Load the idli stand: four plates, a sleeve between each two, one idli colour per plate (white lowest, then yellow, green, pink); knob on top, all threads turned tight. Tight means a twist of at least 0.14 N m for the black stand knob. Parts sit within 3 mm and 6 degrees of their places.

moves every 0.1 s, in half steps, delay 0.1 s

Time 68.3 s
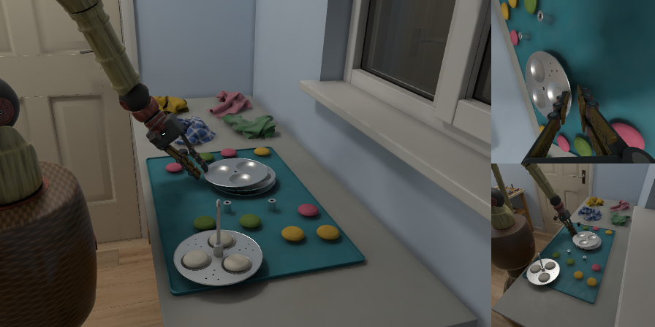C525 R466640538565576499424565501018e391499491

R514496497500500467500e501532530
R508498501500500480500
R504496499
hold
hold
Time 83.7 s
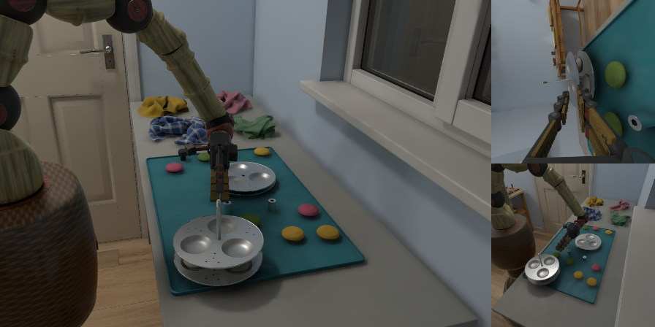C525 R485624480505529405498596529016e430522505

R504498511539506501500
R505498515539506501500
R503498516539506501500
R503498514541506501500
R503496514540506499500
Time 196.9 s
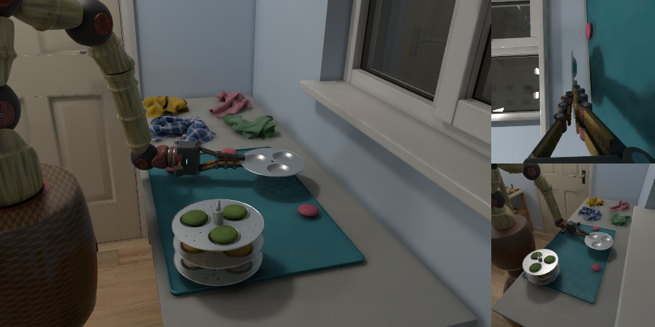C525 R495631539600500498500600500002e406533511

R499470496
R498448490500504500500
R496432478500512498500
R495436460500522498500
R494452444502532498500
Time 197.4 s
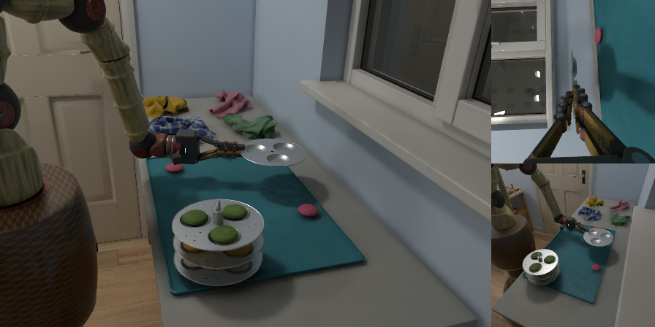C525 R495620536600500493500600500002e404525508

R492466436502536498500
R492474434500538498500
R490478435500538498500
R490480433500538498500
R490478433500538500500
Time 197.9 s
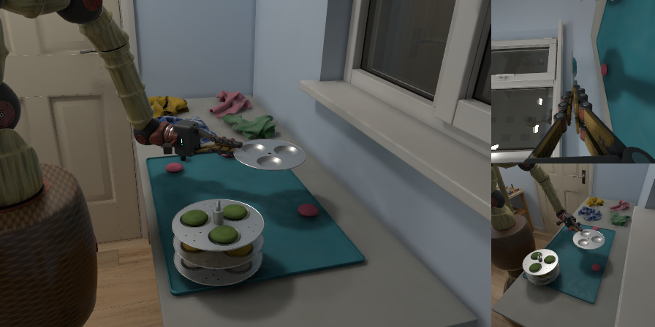C525 R493613520592500461500600500002e403520508

R490478433500538500500
R490478435500538498500
R490480435500536498500
R490480433500538498500
R490480433500538498500
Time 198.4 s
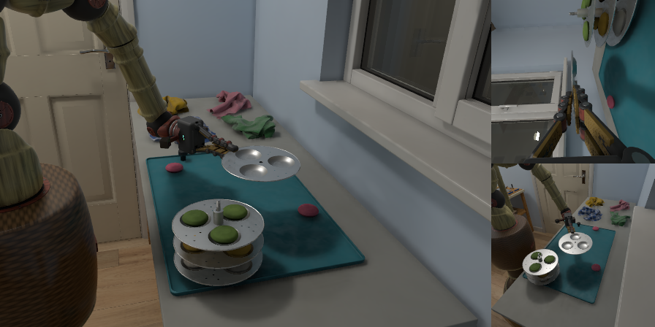C525 R490608503575500433500600500002e406518507

R490478433500538500500
R488478435500536500500
R488478435500536498500
R488480435498538498500
R488480435498538500500
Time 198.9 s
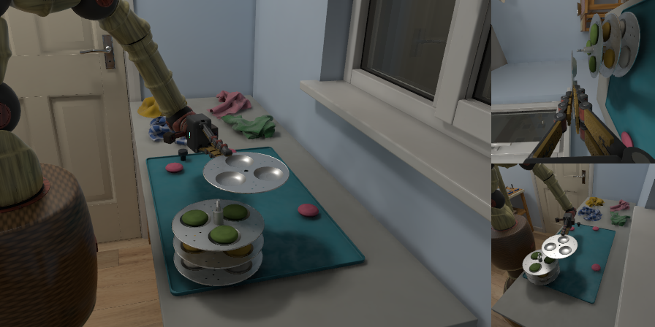C525 R487603486548500412501600501002e412517504

R488480435500536500500
R488480437500536500500
R489482439500534500500
R491492449498530498500
R493500461498522498500
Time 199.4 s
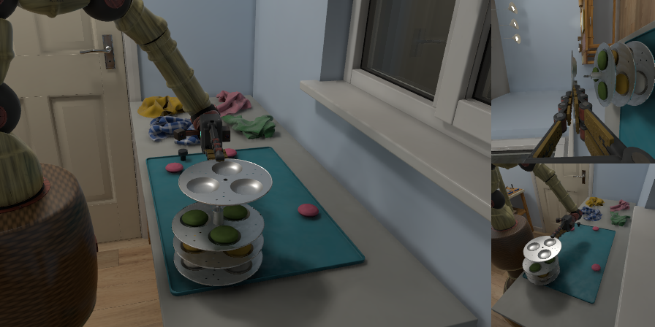C525 R485599470517501401500600501002e421517499

R496510476498512500500
R498514488500506500500
R497510494
hold
R498496498500498500500
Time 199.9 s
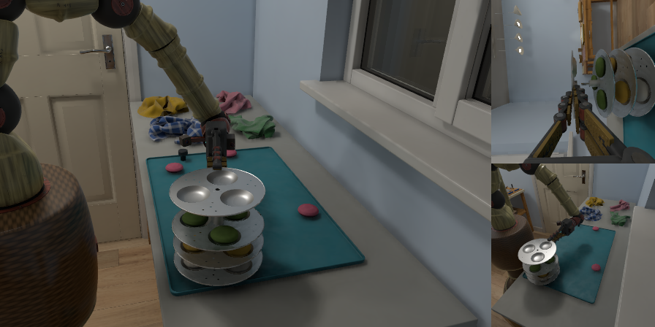C525 R484602466508500400500600500002e426520497

hold
R499498496
R501504496
R502508498
R502508498498500500500
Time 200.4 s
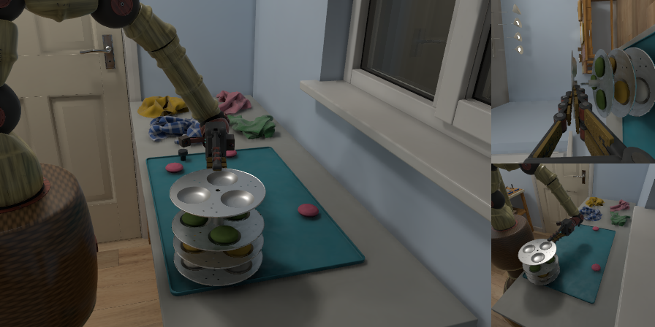C525 R484603466509500400500600500002e425520497

R500508498
R498508498
R497506496
R499504494
R499502492
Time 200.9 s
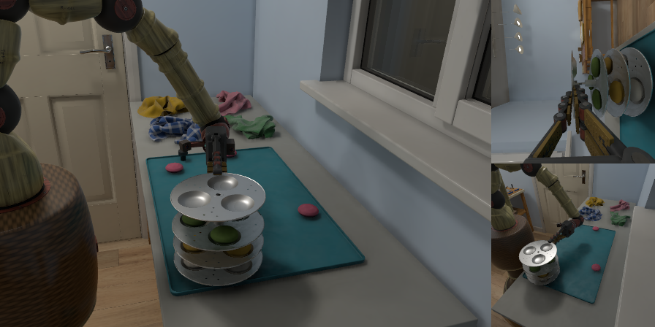C525 R484606466509499400500600499002e427523498

R499500496
hold
hold
hold
R498502500
R498506500
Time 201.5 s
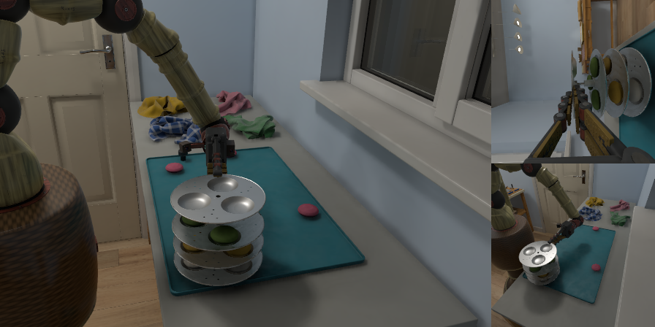C525 R484606466509500400500600500002e427523498

R500510500
R500512498
R498512498
R498508498
R500504498
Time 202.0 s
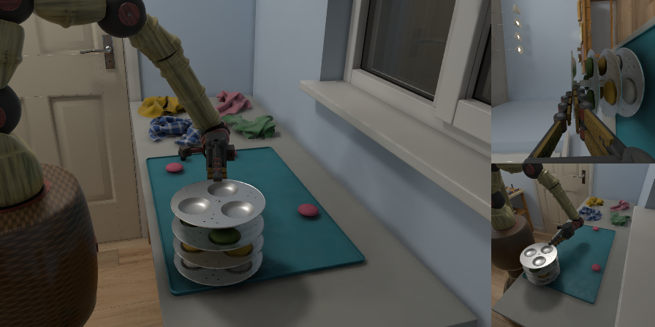C525 R484610466509499400500600499002e428525499

R499502496
hold
hold
R499496496500500500500
hold
hold
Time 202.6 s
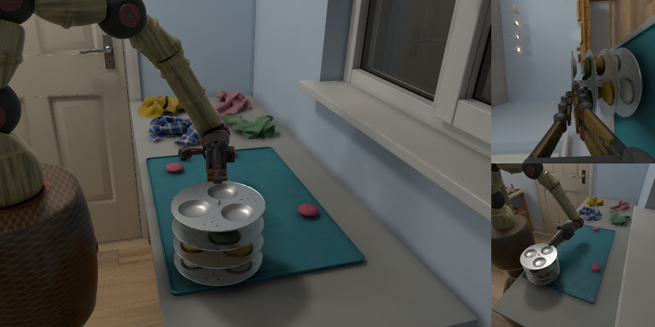C525 R484611466509500400500600500002e428526499

hold
R496498499500498500510
R494500499500496500500
R495500497500496500500
hold
hold
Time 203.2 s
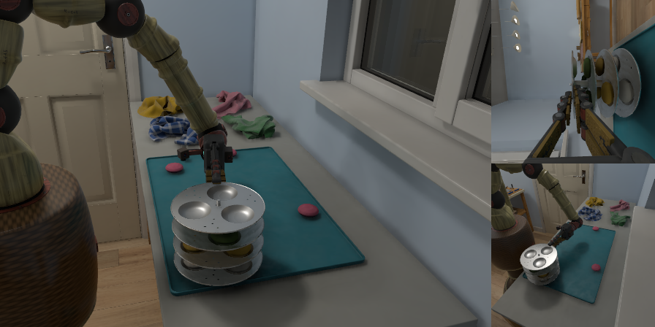C525 R484611466511500401500600500008e427525499

hold
hold
hold
hold
R498496509
R496494523
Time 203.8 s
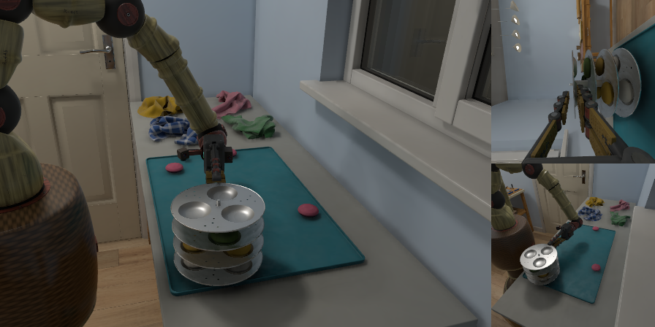C525 R484611466511500401500600500016e427526499

R494482544
R493472560502500500500
R496476578514498501500
R498486588527498503540
R500498589533496504540
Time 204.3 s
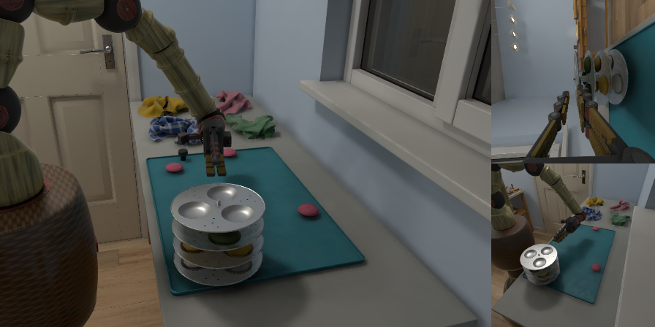C525 R483607482512507401499600507016e424524505

R503510585536496506540
R505516580538496505540
R505516582538496505540
R503516583538496505540
R503516583538496505540
